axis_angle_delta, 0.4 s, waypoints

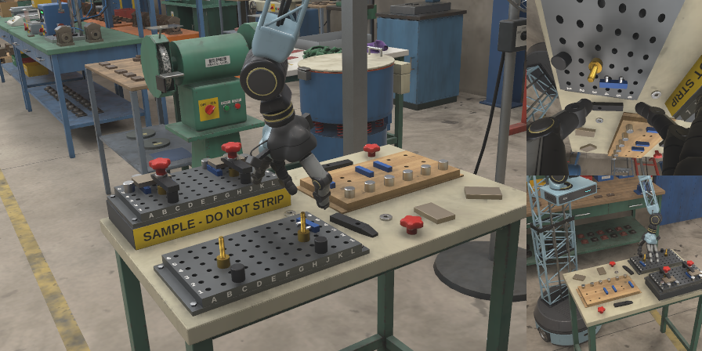R 635 250 105, -6 -32 -95, 97 -23 1, 70, tips 0 -48 176, 30 124 157, 0 45 178, -30 124 157. Camera -29 1169 570, 60 -72 -35, -78 -63 -6

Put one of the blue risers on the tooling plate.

position: -0.2 -0.6 -0.5; rotation: 0.97 -0.23 -0.02 29.2; gripper: 7.0; thumb: 0.0 0.0 0.0; index: 0.0 0.0 0.0; middle: 0.0 0.1 0.0; ring: 0.0 0.0 0.0
